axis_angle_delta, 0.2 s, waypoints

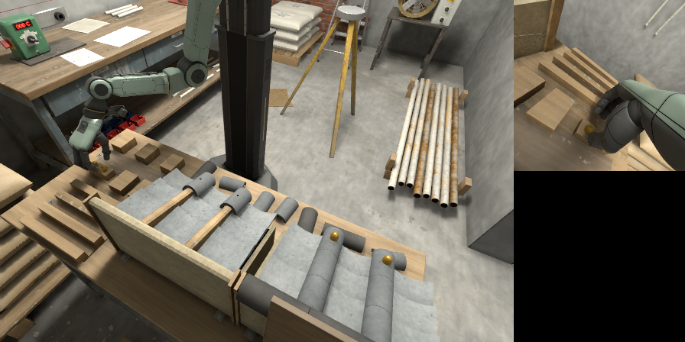R 626 -117 79, 0 0 -100, 99 11 0, 39, tips 19 27 148, 31 85 150, 8 85 150, -13 48 80. Base. Camera 905 739 788, -59 -37 -72, -56 83 3

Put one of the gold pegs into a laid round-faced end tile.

position: -0.1 0.0 -0.2; gripper: 3.7; thumb: 0.0 0.2 0.0; index: 0.0 -0.2 0.0; middle: 0.0 -0.2 0.0; ring: 0.0 0.0 0.0
base: 0.0 0.0 0.0
